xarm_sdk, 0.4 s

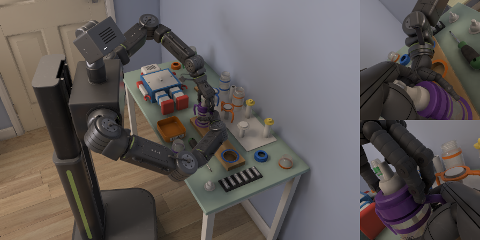R 483 179 72, -59 69 -42, 76 65 0, 50, tips 12 6 104, 18 68 106, 3 70 106, -10 68 102, -23 65 92. L 482 180 129, -1 2 -100, -55 84 2, 53, tips 13 -8 104, 20 -74 105, 5 -73 105, -8 -34 48, -18 -34 43. Base. Camera 241 -1026 1147, 8 74 -67, 99 -10 0
right.set_servo_cartesian([482.6, 179.2, 71.9, 179.9, -64.9, 130.9])
right.set_gripper_position(529)
right.move_thumb(12.2, 6.2, 104.3)
right.move_index(17.9, 68.1, 105.6)
right.move_middle(3.3, 69.9, 105.7)
right.move_ring(-10.4, 68.4, 101.6)
right.move_little(-23.4, 64.5, 91.7)
left.set_servo_cartesian([482.5, 180.2, 129.4, 179.0, 0.3, -146.8])
left.set_gripper_position(559)
left.move_thumb(13.0, -7.6, 104.3)
left.move_index(19.8, -73.7, 105.3)
left.move_middle(5.1, -72.7, 104.8)
left.move_ring(-7.9, -34.5, 48.3)
left.move_little(-18.0, -34.3, 43.3)
base.move(0.0, 0.0, 0.0)

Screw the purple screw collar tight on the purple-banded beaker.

right.set_servo_cartesian([483.4, 178.8, 71.9, 180.3, -65.0, 130.7])
right.set_gripper_position(375)
right.move_thumb(12.6, 34.4, 100.2)
right.move_index(17.5, 52.8, 103.4)
right.move_middle(3.5, 59.2, 103.9)
right.move_ring(-10.2, 64.4, 101.1)
right.move_little(-23.3, 64.4, 91.8)
left.set_servo_cartesian([481.9, 179.6, 130.2, 179.8, -0.1, -197.3])
left.set_gripper_position(404)
left.move_thumb(13.6, -25.4, 102.3)
left.move_index(18.8, -61.6, 105.1)
left.move_middle(5.4, -63.7, 103.9)
left.move_ring(-8.9, -35.5, 47.3)
left.move_little(-18.0, -35.3, 42.3)
base.move(0.0, 0.1, 0.0)
